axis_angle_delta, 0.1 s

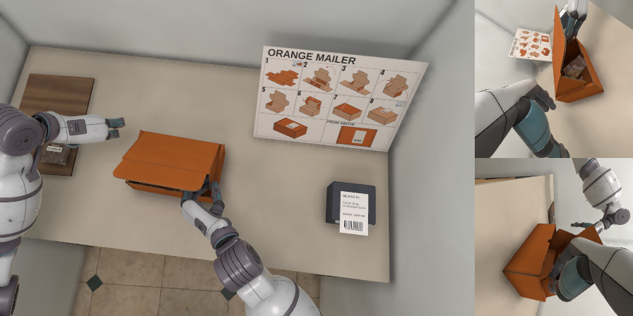R 733 -83 1003, 85 -7 -52, 14 99 9, 0, tips 20 47 152, 29 64 153, 6 69 153. L 825 231 1051, 29 27 -92, -38 91 15, 90, tips 21 3 153, 29 -104 157, 6 -110 156. Base. Camera 533 -183 1895, 31 4 -95, 12 -99 0

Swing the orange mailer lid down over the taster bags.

right position: 0.0 0.0 -0.1; rotation: 0.40 0.66 0.64 0.2; gripper: 0.0; thumb: 0.2 0.8 -0.2; index: 0.0 -0.8 -0.4; middle: 0.0 -0.1 0.0
left position: 2.7 -2.8 0.2; rotation: 0.17 0.83 0.53 13.3; gripper: 9.6; thumb: 0.0 -0.1 0.0; index: 0.1 -0.7 -0.1; middle: 0.0 -0.6 -0.1
